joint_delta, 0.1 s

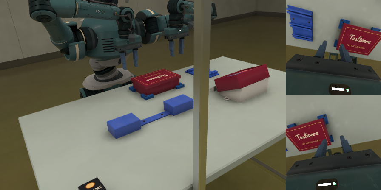R joints 128 25 -103 123 121 -76 91, 301 -47 146, 1 0 -100, -2 -100 0, 44. L joints 106 60 -80 134 112 -100 76, 300 206 147, 1 -1 -100, -1 -100 1, 42. Torso joints 316. Base. Camera 1209 -507 469, -79 44 -42, 52 85 -8

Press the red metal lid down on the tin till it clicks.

R516542512508519467475535 L517531518485524466464535 B500500500
